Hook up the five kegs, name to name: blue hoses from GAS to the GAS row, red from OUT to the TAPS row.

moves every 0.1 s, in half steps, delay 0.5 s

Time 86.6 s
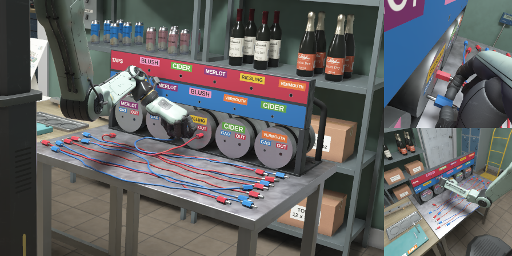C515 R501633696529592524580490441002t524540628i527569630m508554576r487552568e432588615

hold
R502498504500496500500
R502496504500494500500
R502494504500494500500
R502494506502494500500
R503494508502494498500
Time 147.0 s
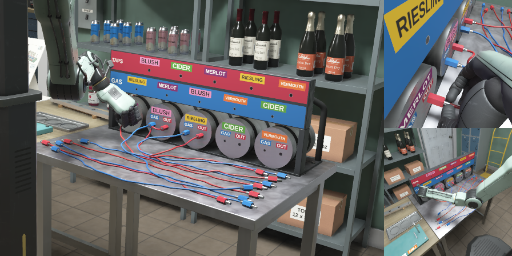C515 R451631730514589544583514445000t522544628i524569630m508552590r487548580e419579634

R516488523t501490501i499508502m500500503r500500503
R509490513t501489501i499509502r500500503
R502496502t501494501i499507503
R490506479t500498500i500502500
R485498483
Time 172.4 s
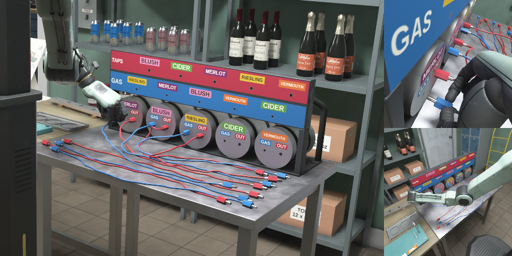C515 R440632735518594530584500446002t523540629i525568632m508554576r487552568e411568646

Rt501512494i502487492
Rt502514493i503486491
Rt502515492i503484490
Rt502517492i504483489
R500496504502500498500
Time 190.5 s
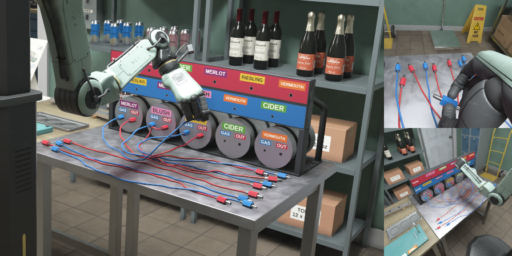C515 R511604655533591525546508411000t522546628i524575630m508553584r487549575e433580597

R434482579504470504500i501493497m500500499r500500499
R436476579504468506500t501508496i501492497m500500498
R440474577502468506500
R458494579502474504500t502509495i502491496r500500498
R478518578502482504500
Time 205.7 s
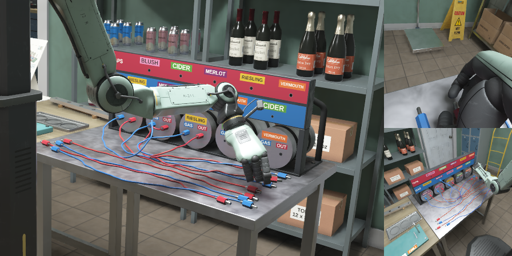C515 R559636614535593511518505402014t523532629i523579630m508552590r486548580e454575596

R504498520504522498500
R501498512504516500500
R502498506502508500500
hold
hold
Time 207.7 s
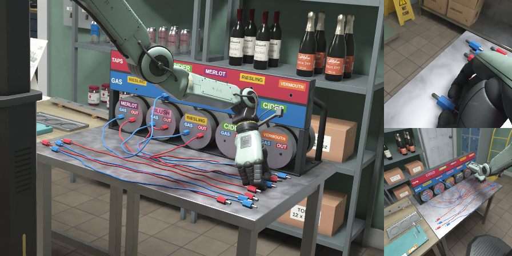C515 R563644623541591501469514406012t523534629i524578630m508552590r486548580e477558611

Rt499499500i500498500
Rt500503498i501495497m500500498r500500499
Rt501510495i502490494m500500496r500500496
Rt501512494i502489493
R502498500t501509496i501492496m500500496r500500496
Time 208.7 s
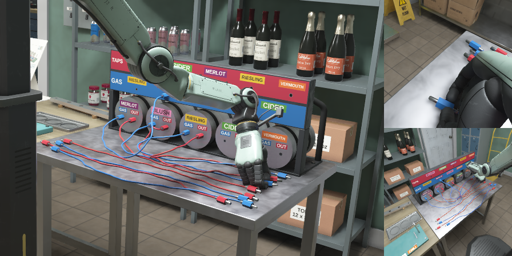C515 R563644623541591501469514406002t522539628i525569629m508552586r486548576e477558611

Ri503485492m500501497r500501497
Rt502516492m500501498
Ri500485491r500501498
Rm500501499r500501499
Rt503516492r500501499
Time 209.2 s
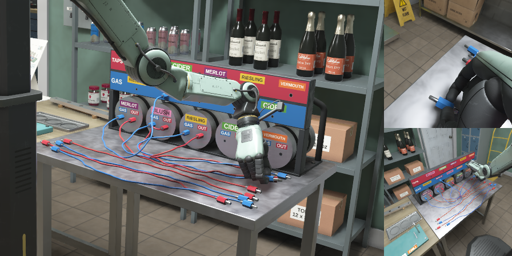C515 R563639623540591501469514406001t522540628i524569631m508552580r486549572e475560610

hold
hold
Rt506517490
R500502500t507514492i493489493
R502506500498496502500t507512493i492491494
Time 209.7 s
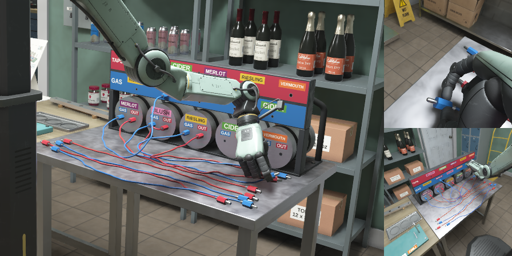C515 R563638623540591501469514406000t521541629i534566631m508554576r486551568e475560610

R502508500496492504500t507510494i493492495
R502510502496490504500t505509495i496492495
R502510502496490504500i499493496
R502510500496490506500t502508496i499494496
R502510500498490506500i500494497
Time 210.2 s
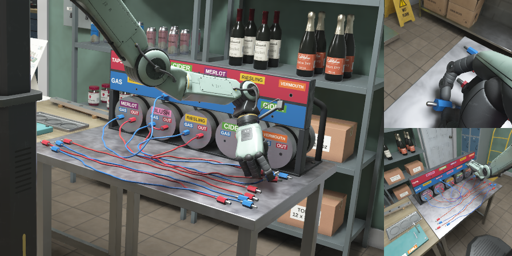C515 R563639623540591501469514406000t521540629i534566630m508554576r486551567e475560610

R502508500498490504500t501507497i501495497
R502506502498492502500t500504499i500497499
Rt500500501i500499500
Rt500499500i500501500
R498500500
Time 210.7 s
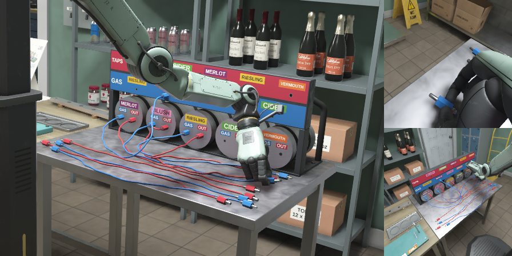C515 R563641623537593500477509403002t525540629i524568631m508554576r486551567e477558612

Rt501499499i500501499
Rt501498500i500502500m500500501r500500501
Rt500495500i499506500m500499503r500499502
Rt498494501i499508500m500499507r500498506
Rt498497500m500500507r500497508
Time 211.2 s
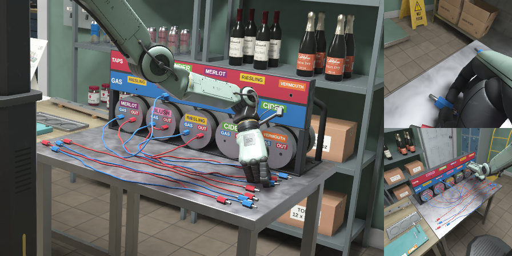C515 R564643623535594501483507402004t524539629i524569632m508554576r486551567e477558612

Rt498500500m500500507r500498508
Rm500499506r500499505
Rm500499505r500500503
hold
hold
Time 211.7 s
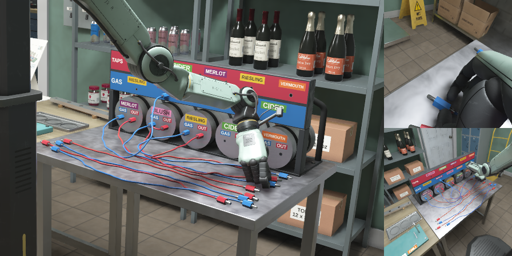C515 R564643623535594501483507402011t524534629i524575631m508553580r486550570e477558612

R500504500r500500501
R502506500t500502500i500498500
R502504500t500505500i501494500
hold
Ri501494500
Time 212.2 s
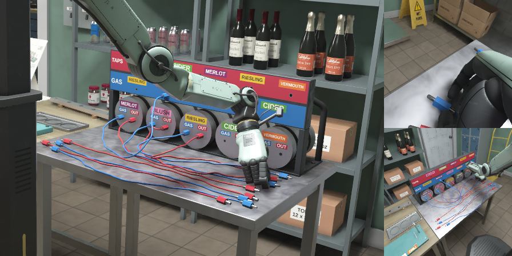C515 R564643623535594501482507402012t522534629i523578631m508552589r486548579e477558612

Ri501494500
Rt500502500i501494500
Rt500500498i500497498
Rt500502498m500500498r500500498
R500500500t500505498i500496498m500500497r500501497
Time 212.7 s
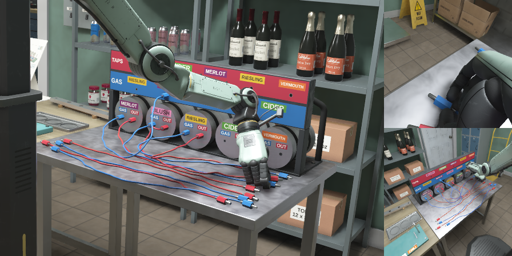C515 R564644624535594501483508402006t522538629i524573631m508552589r486548580e477557612

R500490500
R500480500m500500498r500500498
R500474500t501505498i501496498m500500498r500500498
R500476500i501495498m500500497r500500497
R500486500t501506498i501494497m500500496r500500497
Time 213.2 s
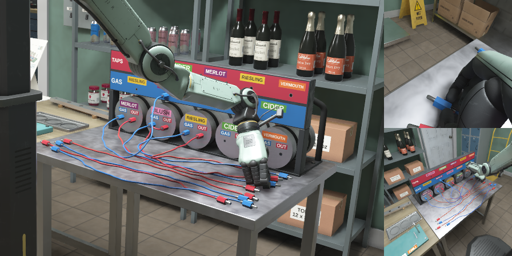C515 R564644623535594501482508402004t522538628i524569630m508552588r486548579e477557612

Rm500500496r500500497
Rt501507498i501493497m500500496r500501497
Rt501508497i501492496m500500497r500501497
R500496500t501509497m500501497r500501497
R498482498t502510496i502491495m500501497r500501497
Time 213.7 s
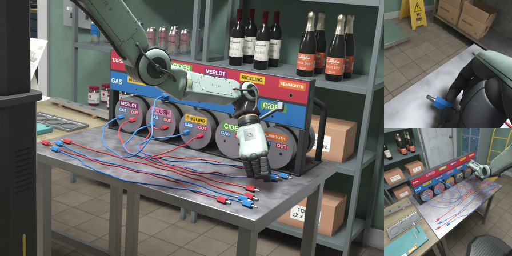C515 R564638623535594501483508402002t522539628i525568631m508553584r486549574e475559611

R496466498502500498500r500501498
R492448497504500496500i502490495
R486440495504498496500t502511495i502489494r500501499
R479440490502496496500t502512495
R465446485502492496500t502512494i502488493
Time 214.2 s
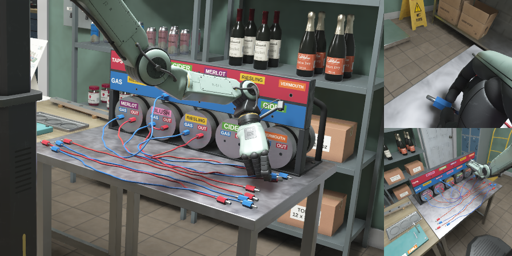C515 R564637623535594501483507402002t522539629i524568631m508553578r486550570e475559611

R455450482502490496500t502513494m500500501r500500501
R443458479500488498500i503487493
R430466474500484500500t502514493r500499501
R422472472498480500500t502515493i502486492
R414472473498478500500
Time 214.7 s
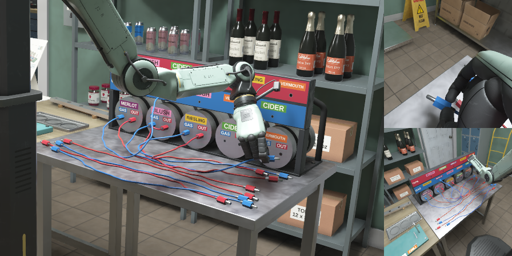C515 R560623622537593505485511402002t522539629i525568631m508554576r486552567e467566606

R407472479500476500500t503516492i502485491
R406470491500472500500
R413470509498470500500
R440478547500470500500t502517491i503484490m500500499r500501499
R467488582500468500500
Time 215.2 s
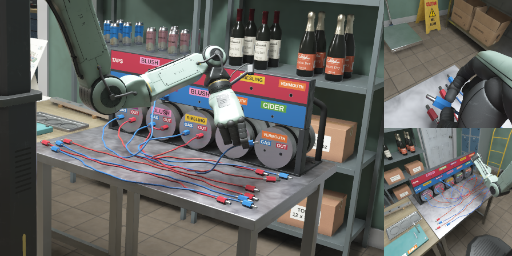C515 R542612616538592512501512401002t522539629i524567631m508554577r486551569e449577595

R482492599500470500500
R482492603502470502500
R472490598502468504500
R464486593502464502500
R461482591504464502500
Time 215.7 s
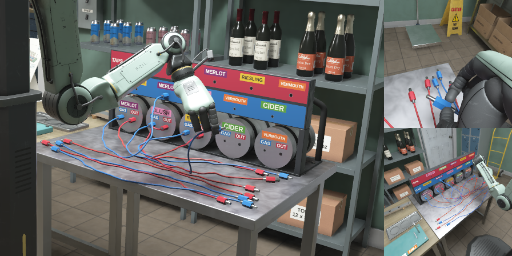C515 R520604623533592522531512406002t522540629i527567632m508554577r486552568e429582585

R463478589504464502500
R469476588502462502500
R471476588502462502500t504517492m500500499
R473476588502464502500
R479484587502466500500
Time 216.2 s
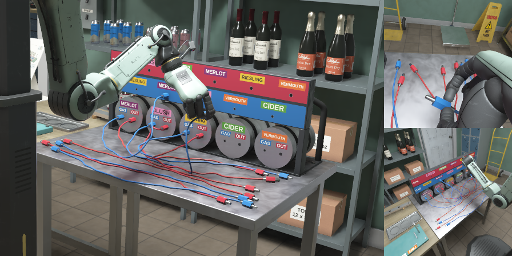C515 R512602648524592531555513418001t522540629i527567632m508554576r486552568e431581590

R498514578502474500500
R511542565502484500500
R516546545502492498500
R514534525
R507518509
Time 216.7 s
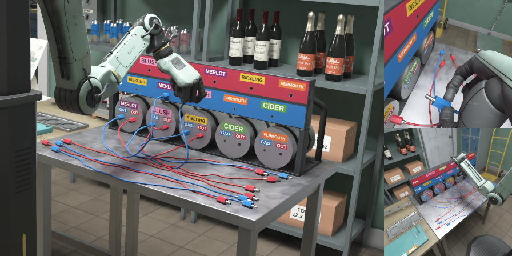C515 R503595673511592538580514441001t523540629i528567632m508554576r486552568e433579599

hold
hold
R500500500
hold
hold
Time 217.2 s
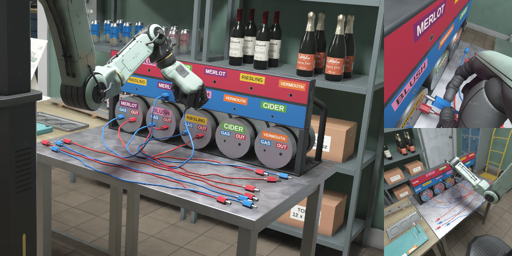C515 R505604687508592539586514451001t523540629i528567632m508554576r486552568e435578604

R502500504498502502500
R506500506494502504500
R505500508492504505500t505517491
R507500511492504505500
R507500511494502504500
R507498511496502504500
R505500510
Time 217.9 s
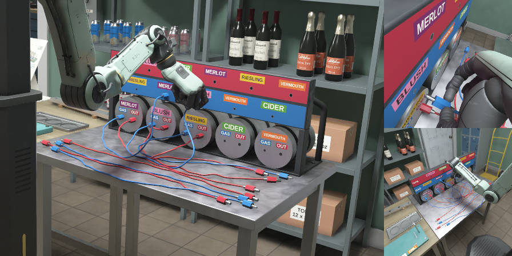C515 R506604687508592539585514450001t523540629i528567632m508554576r486552568e435577605

R505500510
R507500511
R505500508
R504498506
hold
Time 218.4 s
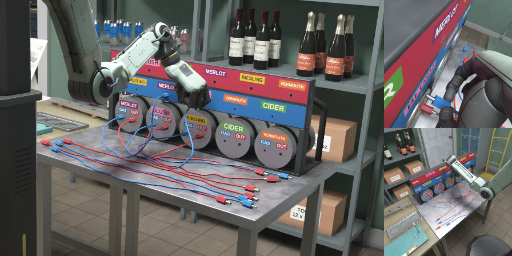C515 R507604689505594533583514447001t523540629i528567632m508554576r486552568e439574612

hold
R498498498
R493498489
hold
hold
